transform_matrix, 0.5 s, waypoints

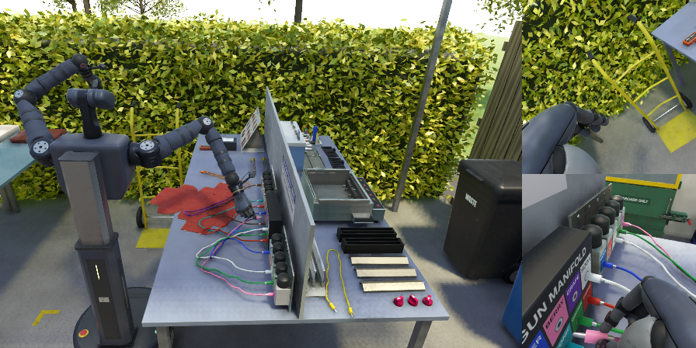R 21 -716 129, -2 -53 -85, -100 3 0, 0, tips 13 36 124, 17 55 125, 6 45 62, -10 43 56, -22 42 51. L 529 142 589, 0 0 -100, -100 0 0, 96, tips 15 12 123, 21 -106 124, 4 -106 125, -13 -107 122, -28 -104 102. Base. Camera -1390 -627 1081, 89 -7 -45, -6 -100 4
right matrix: -0.030 -0.999 -0.016 0.021 -0.846 0.034 -0.533 -0.716 0.533 -0.003 -0.846 0.129; gripper: 0.000; thumb: 0.013 0.036 0.124; index: 0.017 0.055 0.125; middle: 0.006 0.045 0.062; ring: -0.010 0.043 0.056; little: -0.022 0.042 0.051
left matrix: 0.000 -1.000 0.000 0.529 -1.000 0.000 -0.001 0.142 0.001 0.000 -1.000 0.589; gripper: 0.096; thumb: 0.015 0.012 0.123; index: 0.021 -0.106 0.124; middle: 0.004 -0.106 0.125; ring: -0.013 -0.107 0.122; little: -0.028 -0.104 0.102
base: 0.000 0.000 0.000

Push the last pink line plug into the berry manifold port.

right matrix: -0.026 -1.000 -0.017 0.021 -0.845 0.031 -0.534 -0.725 0.534 0.000 -0.845 0.127; thumb: 0.022 0.052 0.118; index: 0.019 0.041 0.119; middle: 0.006 0.044 0.062; ring: -0.010 0.043 0.055; little: -0.021 0.041 0.052
left matrix: 0.000 -1.000 -0.001 0.530 -1.000 0.000 -0.001 0.143 0.001 0.001 -1.000 0.589
base: 0.001 0.000 0.001
